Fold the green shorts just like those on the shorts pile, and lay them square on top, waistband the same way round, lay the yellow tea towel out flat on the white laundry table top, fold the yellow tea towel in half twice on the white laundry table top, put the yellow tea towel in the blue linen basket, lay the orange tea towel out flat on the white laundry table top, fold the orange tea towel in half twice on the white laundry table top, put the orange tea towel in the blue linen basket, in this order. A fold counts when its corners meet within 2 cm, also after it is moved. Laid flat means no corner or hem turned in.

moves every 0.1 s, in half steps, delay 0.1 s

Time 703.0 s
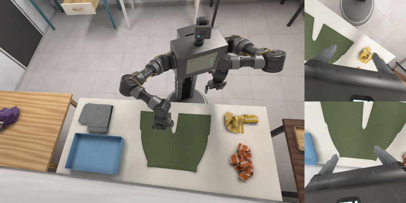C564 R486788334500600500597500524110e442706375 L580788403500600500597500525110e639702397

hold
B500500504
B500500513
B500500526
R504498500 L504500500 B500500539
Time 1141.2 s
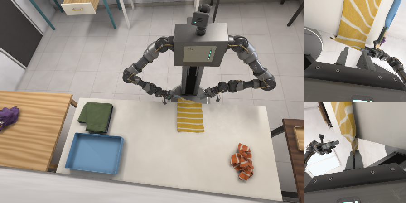C564 R523864428590542490458591505003e416791450 L562853417419557490443418494041e678792412

L492516440500530482500
L494522456500528484500
L496528476501518490500
L499532494502508496500
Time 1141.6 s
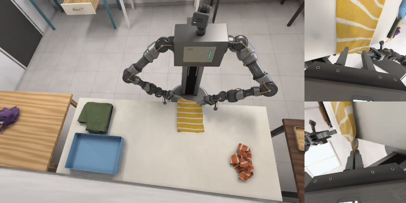C564 R523864428590542490458591505003e416791450 L560857406425566506434425506041e669784398

L502524502
hold
hold
hold
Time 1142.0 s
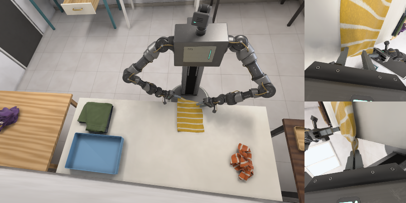C564 R523864429590542490458591505003e416791450 L561861406426567508434426507041e668786399

hold
L500500500
L500502500
L500504500
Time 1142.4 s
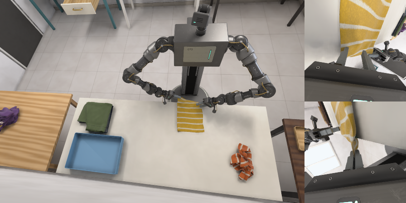C564 R523864428590542490458591505003e416791450 L561861406426567508434426507041e668786399

hold
L500504500
hold
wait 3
R500500496500500502500 L499502494
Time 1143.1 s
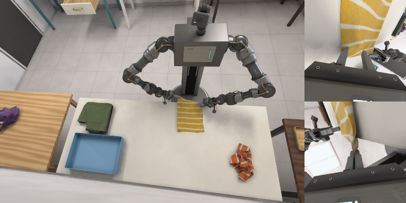C564 R523864429590542490458591505003e416791450 L561861406426567508434426507040e668786399

R499502490501500506500 L499502490
R498504484501500510500 L498502482
R498504480501500514500 L498502478
R498504478501500514500 L498502476
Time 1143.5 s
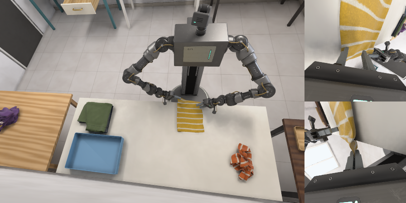C564 R523865426587548490452588505003e416790448 L560861403426567508434425507040e667785398

R496504478501498514500 L498502476
R496504484501498512500 L498504480
R499502488501500510500 L499504486
R499502494 L499502492
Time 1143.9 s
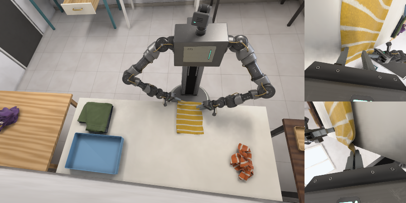C564 R522866422583556492445583506003e417789444 L560861399426567508434425507040e666785397

hold
hold
hold
L504488500
L510474503500498500504
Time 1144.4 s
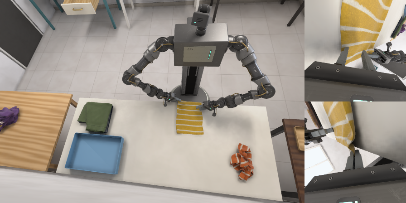C564 R522866422582556491444583506003e417789444 L560861399426567508434426507041e667784396

L527470513
L543478528500500500507
L552492541
L553504549500500500500
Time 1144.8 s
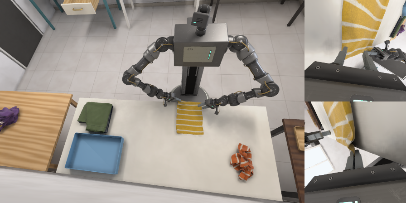C564 R522866422582556492444583506003e417789444 L566856402426567507433426507048e675781401

L551514551e542498540
L547520550
L534524541
L521524528500500500503
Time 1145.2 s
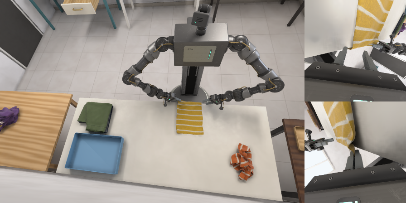C564 R522866422582556491444583506003e417789444 L577859413426567507433426507048e683781409

L509514513
L504506504
hold
hold
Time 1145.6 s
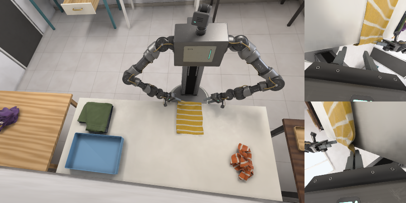C564 R522866422582556491444583506003e417789444 L579862415426567507433426507051e684782411

hold
hold
L493492493
R502500500500500502500 L484482483500500500493
R502498502501500506500 L473472473
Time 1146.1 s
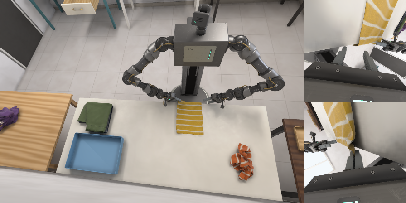C564 R522866422582556491444583506003e417789444 L578861415426567508433426506051e683782409

R500496502501500506500 L458466462498500500489
R500496502501500508500 L451478469500502500500
R500494502501500508500 L445490473
R500492504501500510500 L444504479
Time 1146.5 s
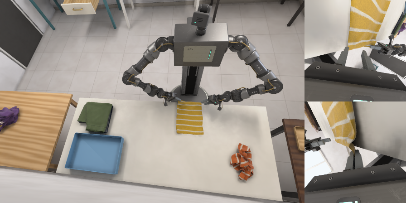C564 R522865422579561492440579506003e417788443 L568856408426567508433426507040e676781402

R501492506501500510500 L448516487e449520471
R500494504501500510500 L467526493
R500496502501500508500 L488528497
R502496502501500506500 L500518500
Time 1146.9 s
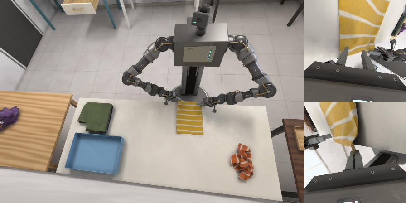C564 R522864423575566492435576507003e417787442 L560860406426567508433426507040e669785398

hold
R500500500
hold
hold
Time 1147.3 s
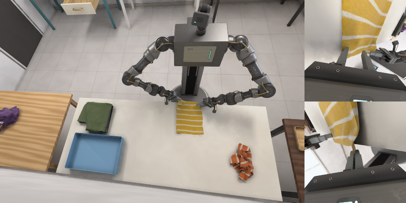C564 R522863423574567492433574507003e417786441 L560861406426567508433426507040e668786399

hold
L500502500
hold
L500502502
L500504502
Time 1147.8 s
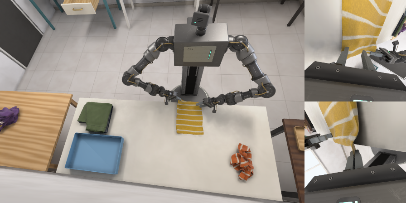C564 R522863423574567492433574507003e417786441 L560861406426567508433426507040e668786399

L500504500
L500504500
hold
hold
R500500496 L500504496
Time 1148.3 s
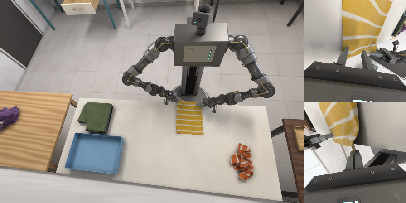C564 R522863423574567492433574507003e417786441 L560862406426567508434426507039e668786399

R499500492 L499504490
R498500484 L498504484
R498500480 L498504480
R498500478 L498504476
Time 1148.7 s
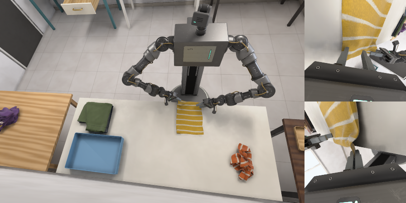C564 R522863420574567492433574507003e417786440 L560862403426567508434426507039e667786398

R498500480 L498504476
R498500480502498500500 L500504476
R498498480 L500504476
R498498482 L498504480
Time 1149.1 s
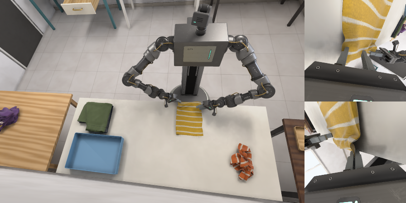C564 R522863416574567493434574507003e418785437 L560862399426567508434426507039e666785397

R499500486 L499504486
L499504492
hold
hold
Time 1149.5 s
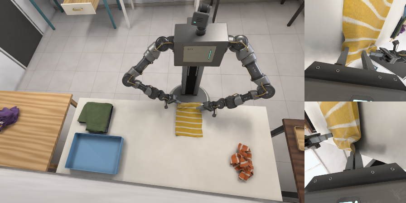C564 R521863415574567493434574507003e418785436 L559862397426567508434426507039e666785396

hold
L507480505
L514458515
L521462534
L529482547
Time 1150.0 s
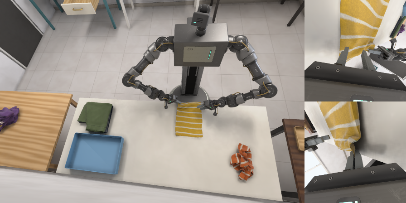C564 R521863414574567493434574507003e418785437 L562856400426567508433426507040e670782397

L522494536
L509498513
hold
hold
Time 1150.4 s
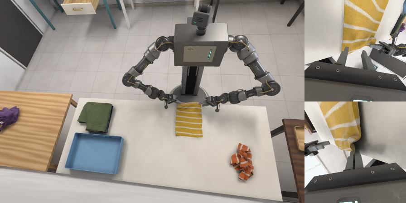C564 R521863414574567493434574507003e418785437 L565855405426567508433426507040e673782400

hold
hold
L513500509e508494503
L526502516500500500497
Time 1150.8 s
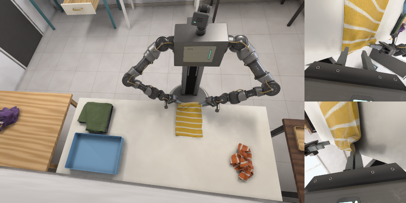C564 R521863414574567493434574507003e418785437 L566855406426567508433426507040e674781400

R500500502 L541504526
R500500504 L550510537
R501500508 L540524540
R501500508 L520542538
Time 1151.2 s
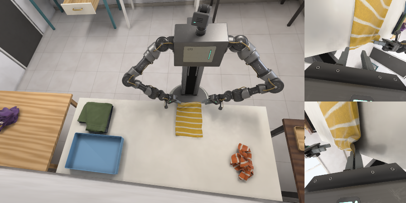C564 R521863415574567493434574507003e418785437 L574858412426567508433426507037e681781407

R501500508 L495552529
R501500508 L476554517
R500500498 L498500500
L498504502
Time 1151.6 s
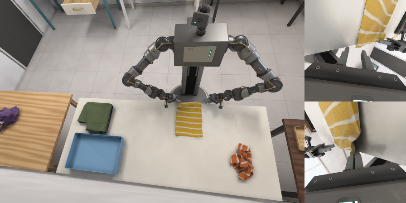C564 R522863416574567493434574507003e418785437 L574862415426567508433426507037e681785409

hold
R500500502
hold
L500502502500500500494
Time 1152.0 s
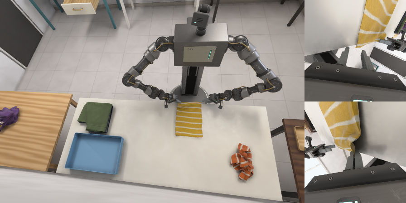C564 R522863416574567493434574507003e418785437 L574862415426567508433426507037e681785409

L500500502
L502496500500500500494
L502492498500500500494
L502492500
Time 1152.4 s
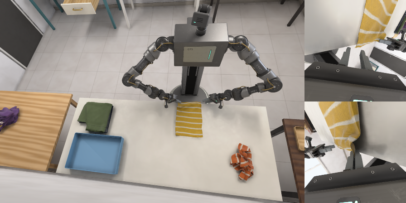C564 R522863416574567493434574507003e418785437 L575862415426567508433426507025e681784409

L502494500500500500494
hold
L500500500500500500495
L500500500
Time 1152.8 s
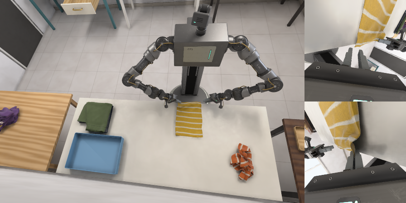C564 R522863416574567493434574507003e418785437 L575861415426567508433426507014e682784409

L500500500500500500495
hold
L500500500500500500497
hold
